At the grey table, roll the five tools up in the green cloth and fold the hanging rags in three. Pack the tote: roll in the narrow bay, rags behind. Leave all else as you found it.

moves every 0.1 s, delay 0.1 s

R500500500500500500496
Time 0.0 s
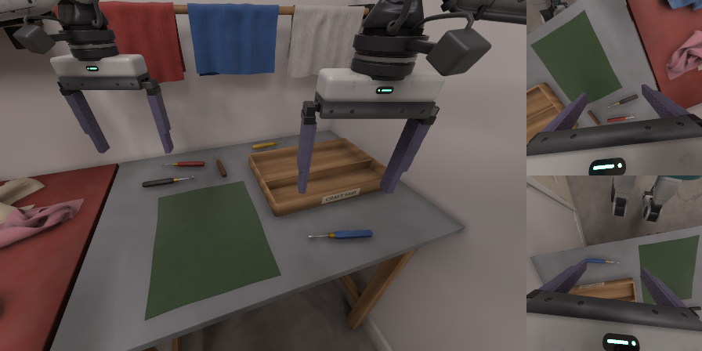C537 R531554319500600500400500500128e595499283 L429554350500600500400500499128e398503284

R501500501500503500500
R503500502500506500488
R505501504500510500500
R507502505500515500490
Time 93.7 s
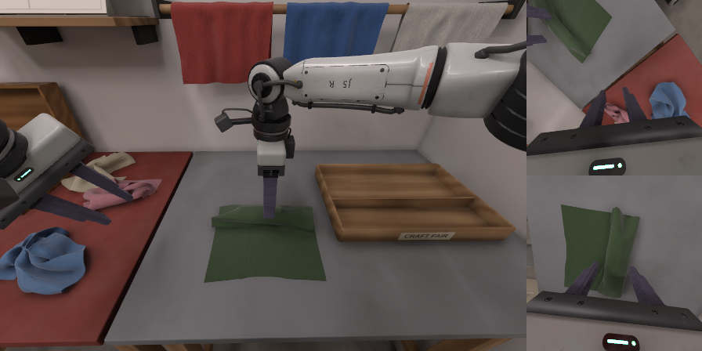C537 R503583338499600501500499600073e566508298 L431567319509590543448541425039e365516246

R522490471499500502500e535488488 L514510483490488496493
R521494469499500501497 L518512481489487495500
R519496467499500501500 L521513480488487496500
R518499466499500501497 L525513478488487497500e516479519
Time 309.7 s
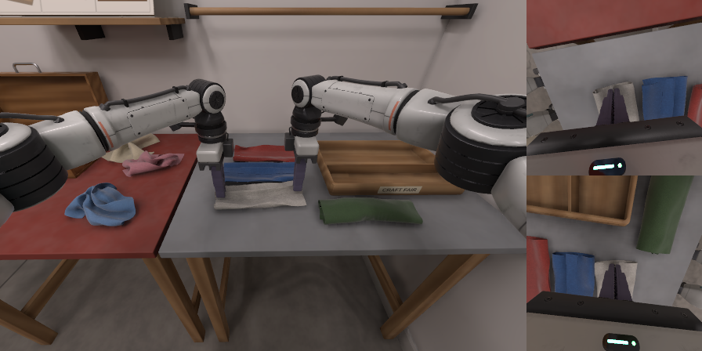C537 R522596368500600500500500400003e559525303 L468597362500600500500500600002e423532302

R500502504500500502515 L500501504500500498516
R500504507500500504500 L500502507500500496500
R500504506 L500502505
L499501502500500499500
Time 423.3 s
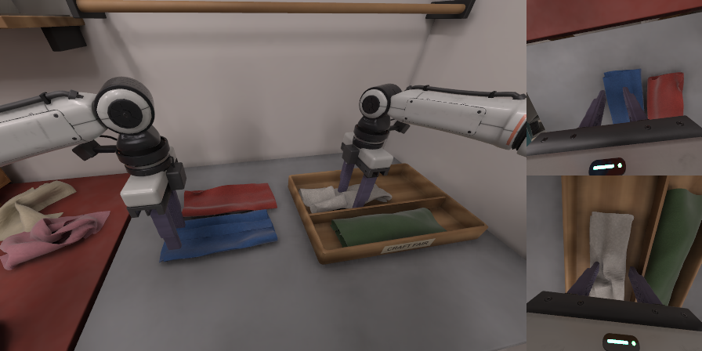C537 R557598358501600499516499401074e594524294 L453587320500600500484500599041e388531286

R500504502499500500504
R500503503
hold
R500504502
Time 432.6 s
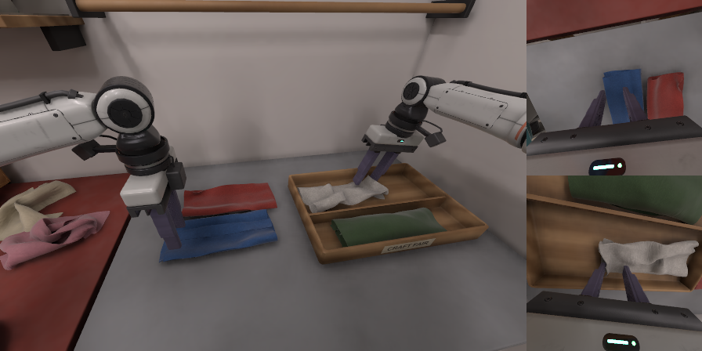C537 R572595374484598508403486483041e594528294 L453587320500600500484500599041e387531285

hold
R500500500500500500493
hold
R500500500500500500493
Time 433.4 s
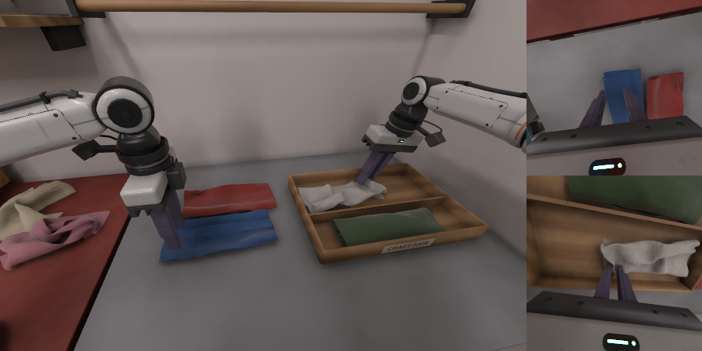C537 R572595374484598508403486483013e594528294 L453587320500600500484500599041e388531285

hold
R500500500500500500497
hold
hold
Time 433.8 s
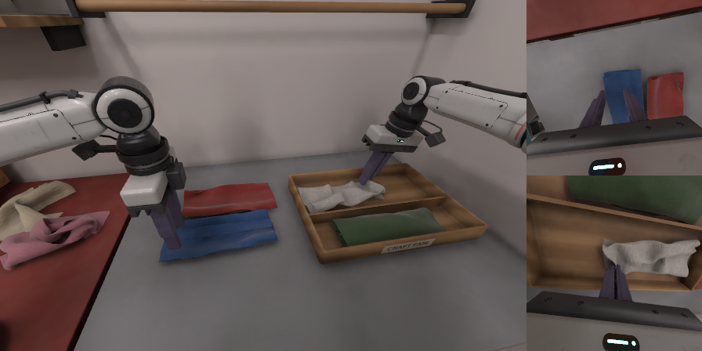C537 R572595374484598508403486483003e594528294 L453587320500600500484500599041e388531285

hold
R500500500500500500497
hold
hold
R500500500500500500504
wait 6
R503498500499499500500
R506495500499499501500
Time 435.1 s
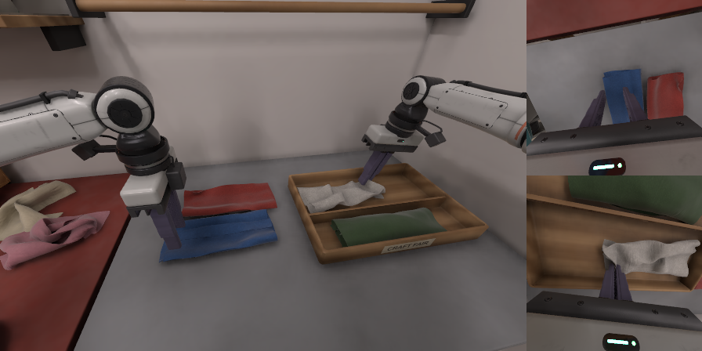C537 R572595374484598508403486483003e593528295 L453587320500600500484500599041e388531285

R508491499498499503500
R509487498497499504500
R508486497497499504500
R507485496497500504500
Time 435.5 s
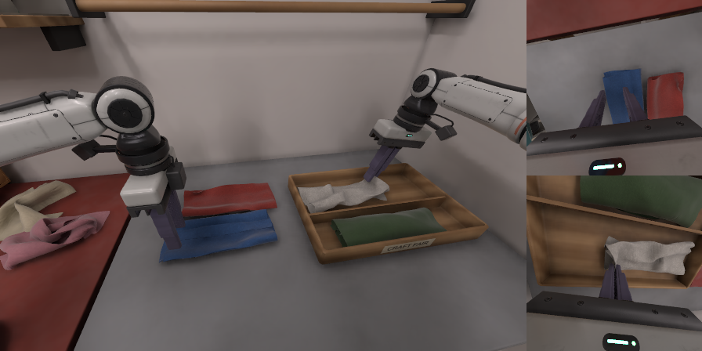C537 R576591374479598505404480482003e591527296 L453587320500600500484500599041e388531285

R506484494497500504500
R504484493498500503500
R503485492498500502500
R504485491498500501500
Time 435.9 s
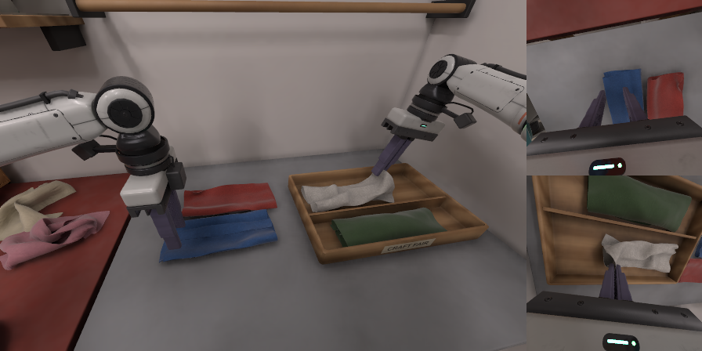C537 R578584371474597501405475483003e590525296 L453587320500600500484500599041e388531285

R503486490498499501500e507491494
R503487489e512490491
R503488488499500501500e515490489
R502489487e517492487
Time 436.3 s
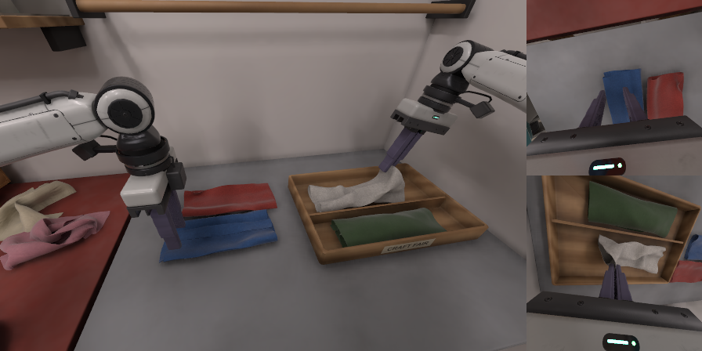C537 R580578367473596499405473483003e595521292 L453588320500600500484500599041e388531285

R502490487
R502491489
R501494491
R501496493
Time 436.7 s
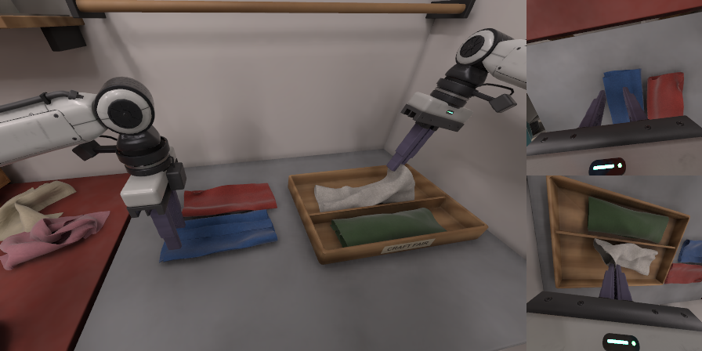C537 R580574362473596499405473483003e600519289 L453588320500600500484500599041e387531285

hold
hold
hold
hold
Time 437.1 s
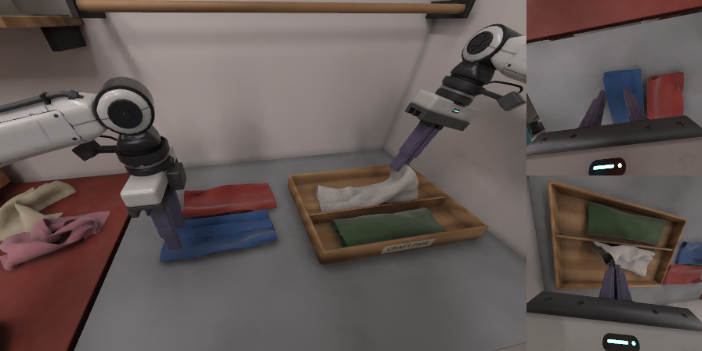C537 R581573360472596499405473483003e602519287 L453588320500600499484500599041e388531285

R501501503
R501502507
R501503510501500499500
R502504513
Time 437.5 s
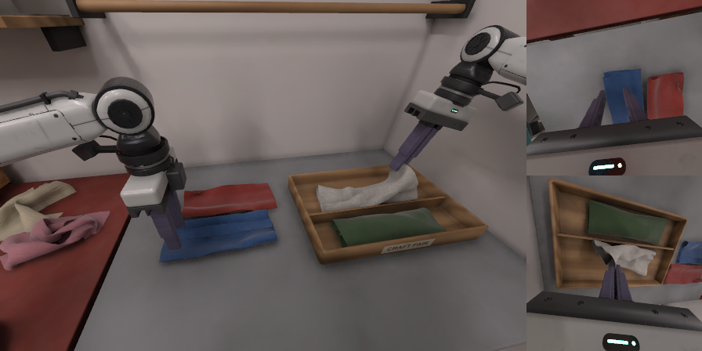C537 R581574362472596498405472483003e600519289 L453588320500600500484500599041e387531285

R503505514501501499500
R503506514501501499500
R503506513502500499500
R504507513
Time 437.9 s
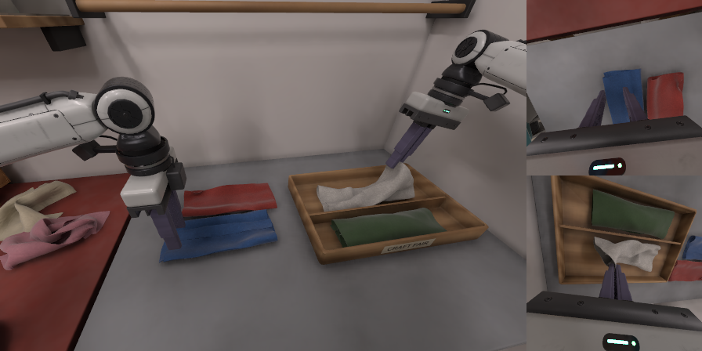C537 R582576368474597500405474483003e591522295 L453588320500600500484500599041e388531285

R504507512
R501506507501500499500
Re491503504
hold
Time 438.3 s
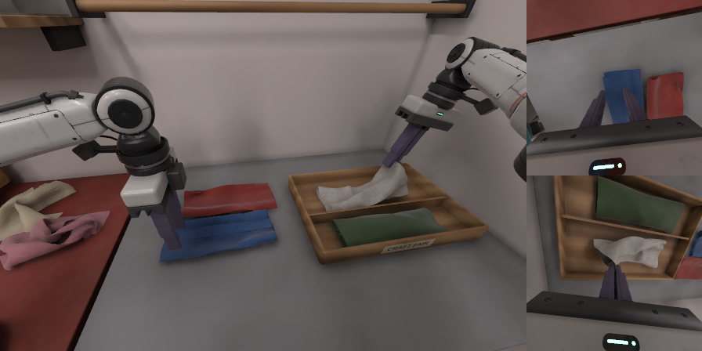C537 R583579372474597501405475482003e582525299 L453588320500600499484500599041e388531285

hold
hold
hold
hold
R502502502501500500500e512498495
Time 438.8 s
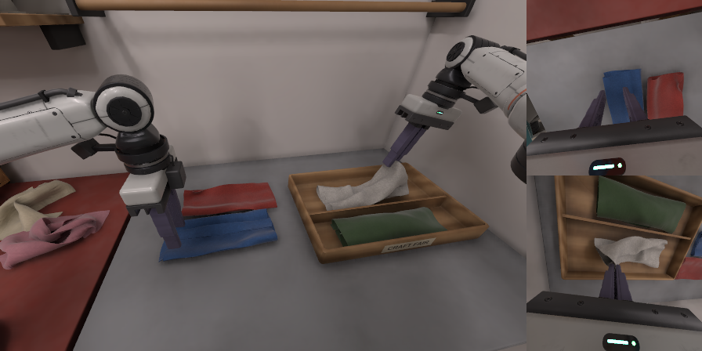C537 R583578372475597502405475483003e580524299 L453587320500600500484500599041e388531285

R502504504503500500500
R503506506505501500500
R503508507506501499500
R504508507505500499500
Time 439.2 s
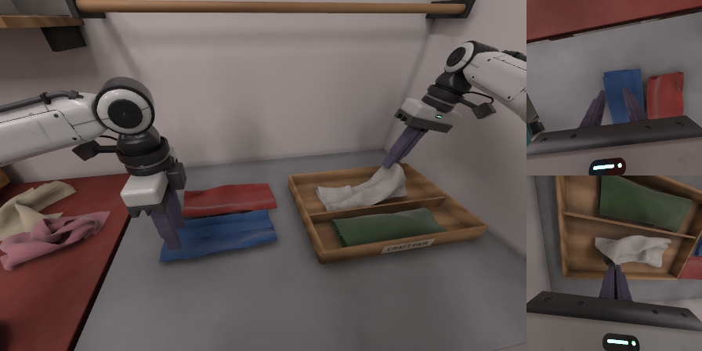C537 R584580374475597506404477482003e589524296 L453588320500600500484500599041e387531285

R504508507505500499500
R503510507505500499500
R503510507505501499500
R503510506505501499500
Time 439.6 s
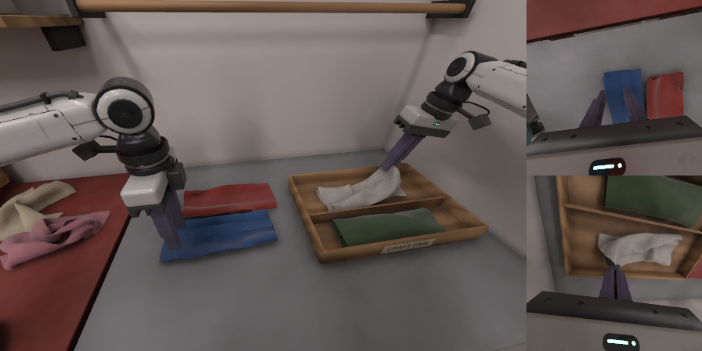C537 R586584376477596513404480481003e595525293 L453588320500600500484500599041e387531285

R504510505504500499500
R504510504503500499500
R503510503502500499500
R503510502502500499500
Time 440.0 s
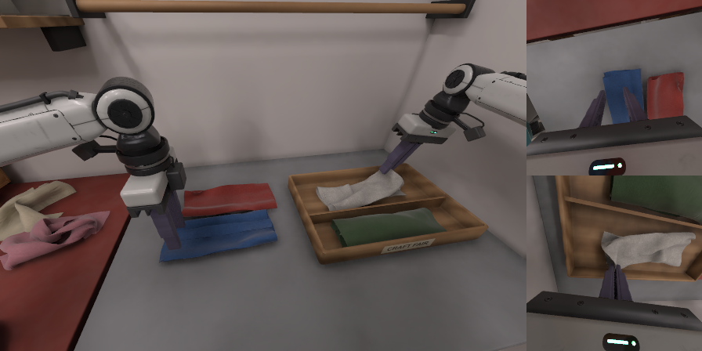C537 R587589379479596519403483480003e600528291 L453588320500600500484500599041e387531285

R503509502
R502507501
R501505501
hold
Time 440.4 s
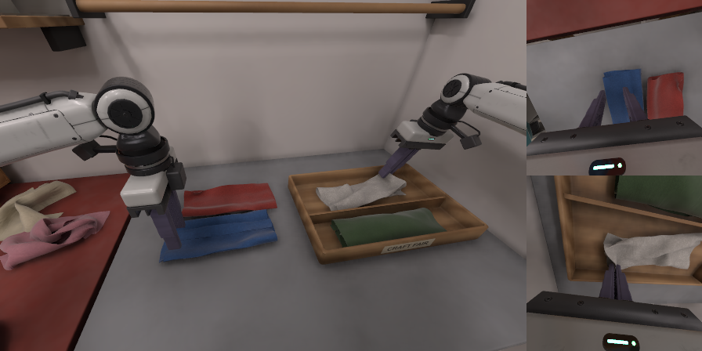C537 R588593380480596521403484480003e600529290 L453588320500600500484500599041e387531285

hold
hold
hold
L507496503501497499500
L516491508503494498503
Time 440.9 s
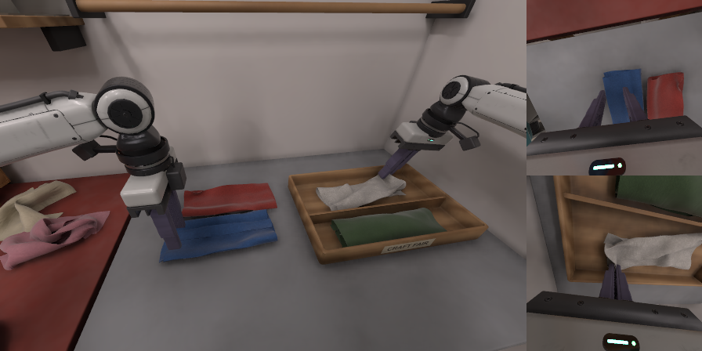C537 R588593380480596521403484480003e600529291 L453587321500600500483500599041e388531285

L524486512504491496500
L529483514504489495504
L532485516503487494500
L533489517502485494500
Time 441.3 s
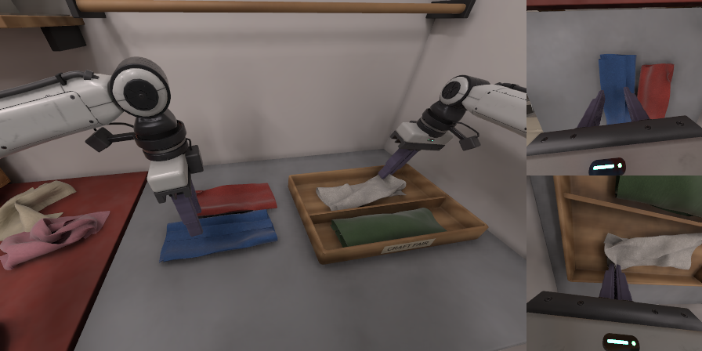C537 R588593380480596521403484480003e600529291 L464581326506600505469497595045e393529289

L532493516502484494500
L531495515501484494503
L529496515500484494500e517496508
L527497515500484493500
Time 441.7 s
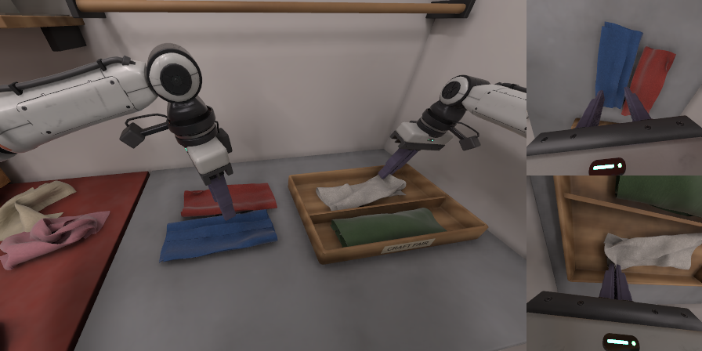C537 R588593380480596521403484480003e600529291 L478578333513599509447499585048e402527295

L526497514500484493500
L526497513499483494500
L526498513498483494500
L527499514498484494500
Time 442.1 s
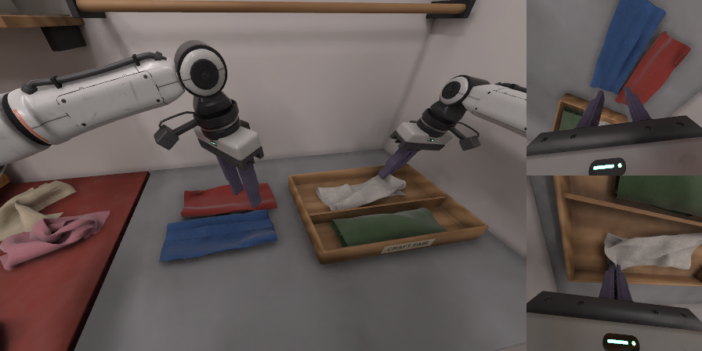C537 R588593380480596521403484480003e600529291 L490577339519597511427506568048e410527298

L527499514499484494500
L528499514499484494500
L530500515498484494500
L531501515498484494500e523500504
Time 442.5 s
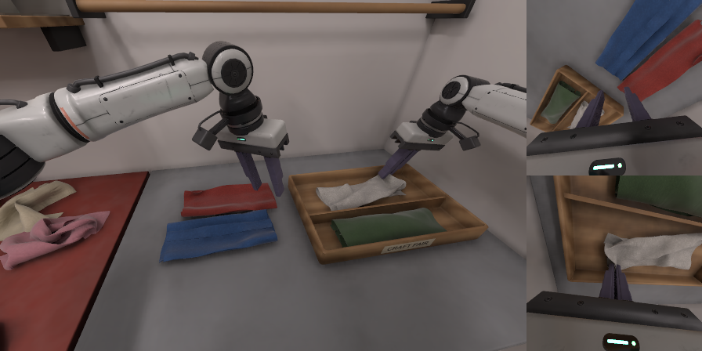C537 R588593380480596521403484480003e600529291 L502576345525596514414515548048e419527301

L531502515498483494500e523499503
L531503515498483493500e524500503
L533505515498484493500
L533506516497484494500
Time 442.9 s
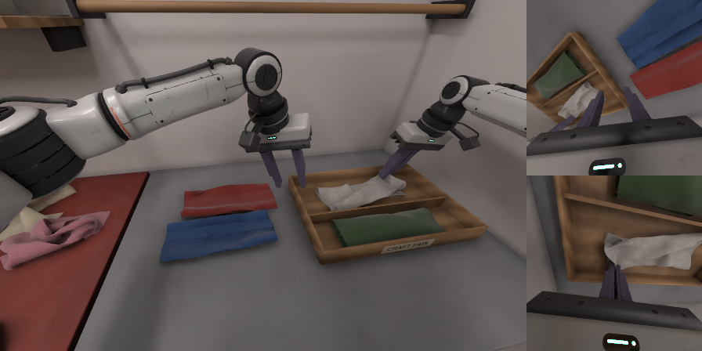C537 R588593380480596521403484480003e600529291 L518578353530594517406527521048e434528303

L534507515497484494500
L534509514497485494500
L529513512497488495500
L523516510497491496500
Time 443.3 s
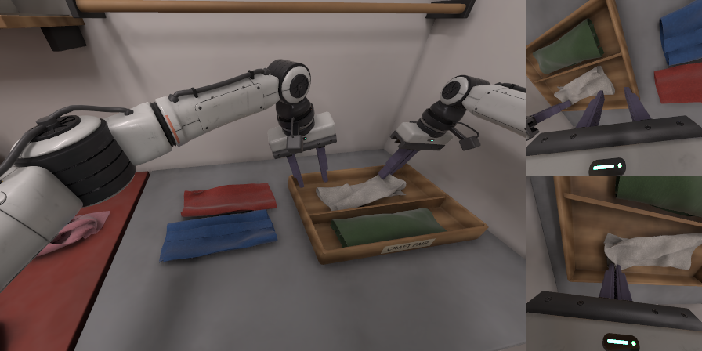C537 R588593380480596521403484480003e600529291 L531581358534592519406534500048e446530303

L517514507498493497500
L513512504499495498500
L508511503
L504511502
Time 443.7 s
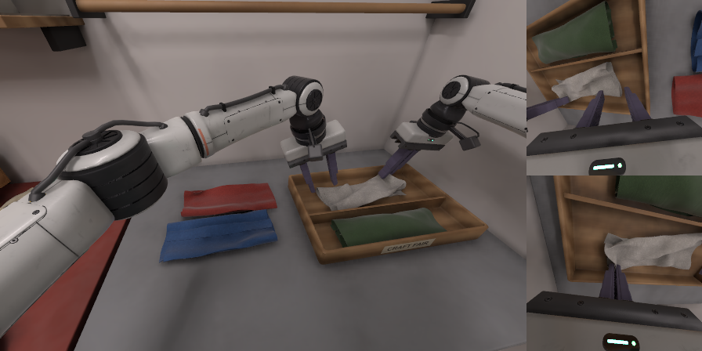C537 R588593380480596521403484480003e600529291 L538587361535592519408537490048e455533301

L503512501
L503512500
L503512500
L502511500
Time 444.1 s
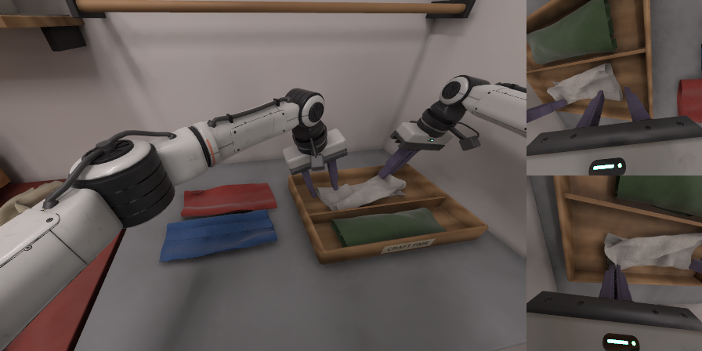C537 R588593380480596521403484480003e600529291 L540593361535592519408538490048e458537301

L501506500
L501502501
L504500501
L507500501
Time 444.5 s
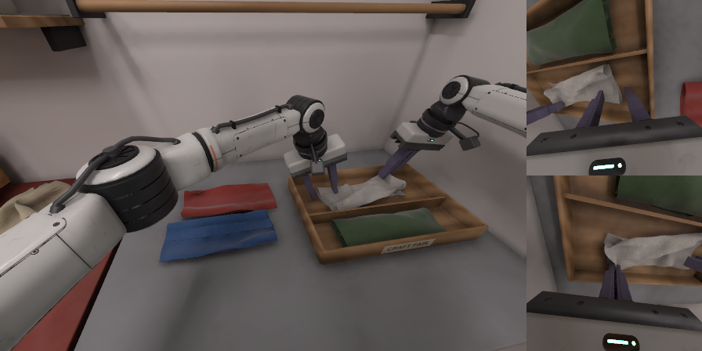C537 R588593380480596521403484480003e600529291 L540595362535592519408537490048e458538301

L508500501
L507499501
L506498501500500499500
L505498501
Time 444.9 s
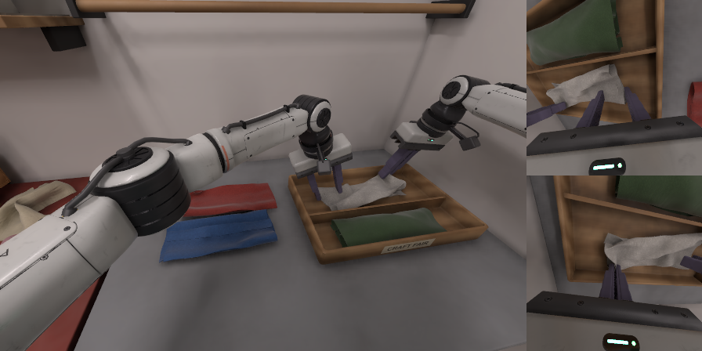C537 R588593380480596521403484480003e600529291 L543595362536591519408538490048e463538299

L505496501501500498500
L505494501503500497500
L505494501503500497500
L506495500503501497500
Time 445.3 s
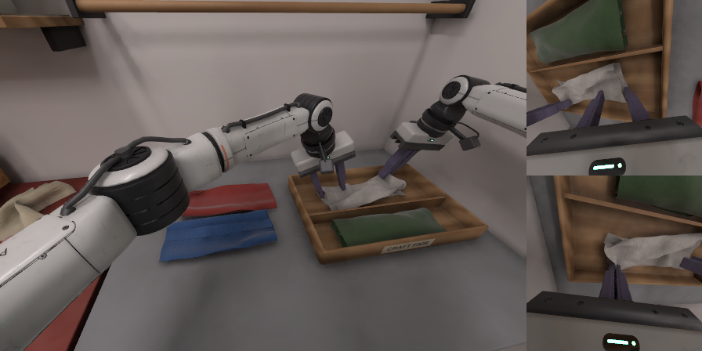C537 R588593380480596521403484480003e600529291 L545593362538590521409541492048e462537299

L504496501
hold
hold
hold
L504498500501501498507e497498501
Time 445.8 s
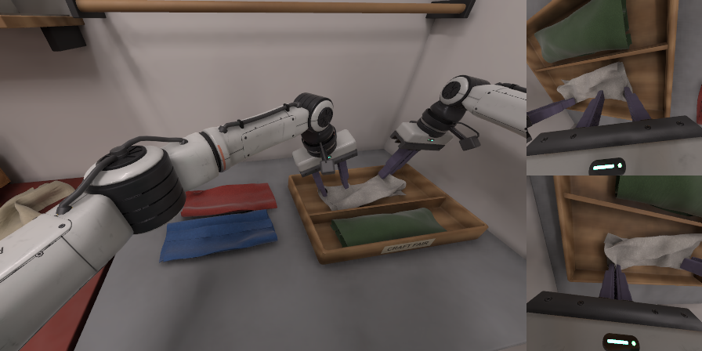C537 R588593380480596521403484480003e600529291 L547592362540589523410543493048e461538300

L508495501502501496500e496499501
L509495501502501495500e495500502
L508496501503501496500
L507497501503501497500
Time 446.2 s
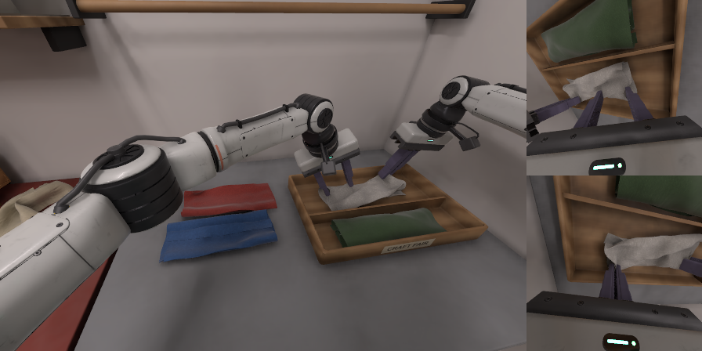C537 R588593380480596521403484480003e600529291 L549590363545586524412547495055e460537300

L507500501503500498500
L507502501502500498500
L507502500502501498500
L506502500503501498500
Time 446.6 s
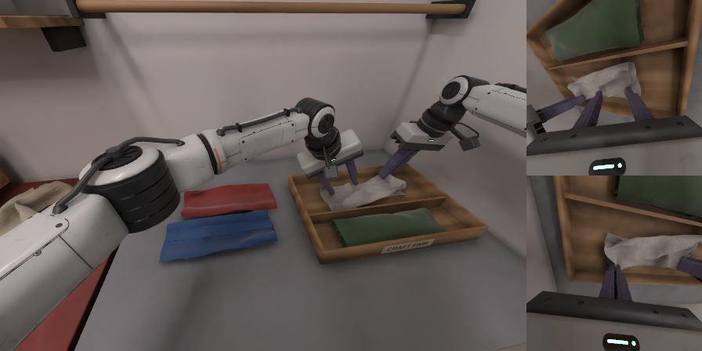C537 R588593380480596521403484480003e600529291 L553590363549583528414551498055e459538301

L506502500503500498500
hold
L501501500
hold
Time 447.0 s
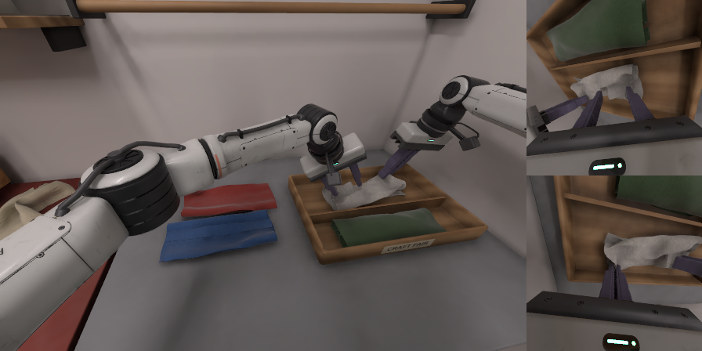C537 R588593380480596521403484480003e600529291 L555591363550581530415553500055e458539301

hold
L497499500499500501500
L494498501498500502500
L494497500497500503500
L493498499497499503500
